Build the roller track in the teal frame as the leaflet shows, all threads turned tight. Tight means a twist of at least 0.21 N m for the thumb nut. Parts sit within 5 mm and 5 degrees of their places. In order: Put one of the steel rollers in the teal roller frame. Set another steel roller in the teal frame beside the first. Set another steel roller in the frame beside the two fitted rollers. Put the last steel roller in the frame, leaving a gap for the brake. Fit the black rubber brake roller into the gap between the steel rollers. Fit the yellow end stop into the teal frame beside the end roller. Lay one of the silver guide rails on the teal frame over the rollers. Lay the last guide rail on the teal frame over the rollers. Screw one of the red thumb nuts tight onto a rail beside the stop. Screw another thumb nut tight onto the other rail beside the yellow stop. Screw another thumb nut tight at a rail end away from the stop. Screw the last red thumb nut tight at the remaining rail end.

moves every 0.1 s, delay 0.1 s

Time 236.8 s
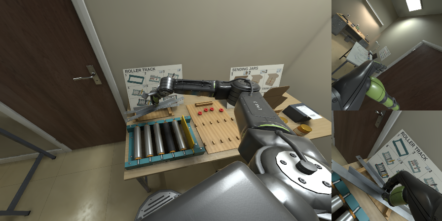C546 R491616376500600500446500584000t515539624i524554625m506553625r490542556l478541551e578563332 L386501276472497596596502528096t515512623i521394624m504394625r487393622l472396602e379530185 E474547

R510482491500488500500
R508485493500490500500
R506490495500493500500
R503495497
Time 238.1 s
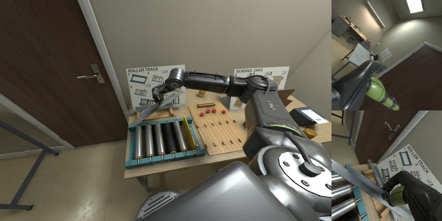C546 R495609372500600500431500572000t515539624i524554625m506553625r490542556l478541551e585560330 L387501276472497596596502528096t515512623i521394624m504394625r487393622l472396602e380529185 E474547

B495470553
B495466562
B494462569
B494460574
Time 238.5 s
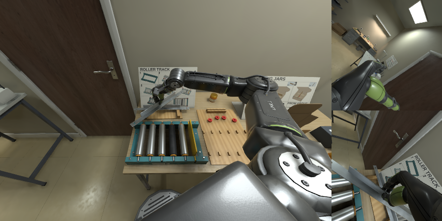C546 R495609372500600500431500572000t515539624i524554625m506553625r490542556l478541551e584561331 L387501276472497596596502528096t515512623i521394624m504394625r487393622l472396602e379529186 E474547

B494458576
B495457578
B495457578
B494458577
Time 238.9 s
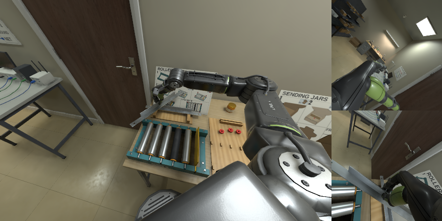C546 R494609372500600500431500572000t515539624i524554625m506553625r490542556l478541551e583561331 L386501276472497596596502528096t515512623i521394624m504394625r487393622l472396602e379530186 E474547

B494461572
B495464567
B495467559
B495472551
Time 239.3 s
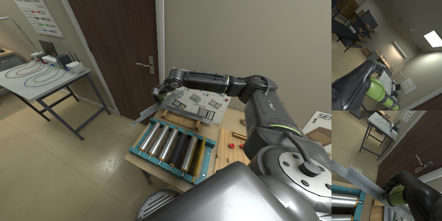C546 R494609372500600500431500572000t515539624i524554625m506553625r490542556l478541551e583560331 L386501276472497596596502528096t515512623i521394624m504394625r487393622l472396602e379530186 E474547

B496478541
B498484531
B498489519
B499495508
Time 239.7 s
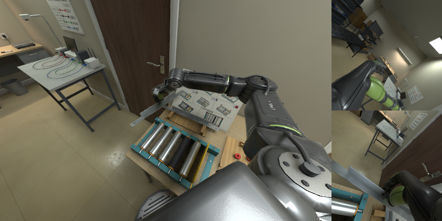C546 R494610372500600500431500572000t515539624i524554625m506553625r490542556l478541551e583560330 L386501276472497596596502528096t515512623i521394624m504394625r487393622l472396602e378530185 E474547

hold
hold
Ri498493497m499494498r500501499
hold
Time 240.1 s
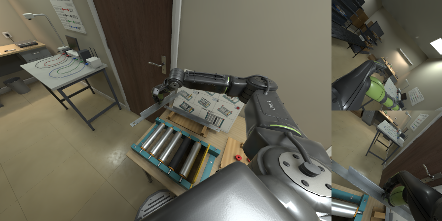C546 R494609372500600500431500572000t515539624i524554625m506553625r490542556l478541551e584560330 L386501276472497596596502528096t515512623i521394624m504394625r487393622l472396602e379530185 E474547

hold
hold
hold
hold
